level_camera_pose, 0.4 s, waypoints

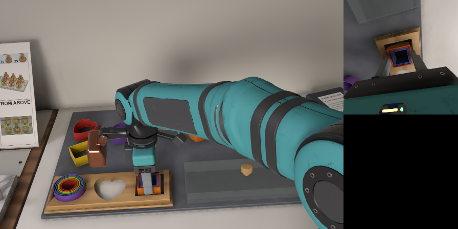R -96 690 726, 0 100 0, 3 0 -100, 53. Camera 734, -3 57 82, 100 6 0
R476672431500600500503500400053

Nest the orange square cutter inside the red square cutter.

R476672431500600500503500400070
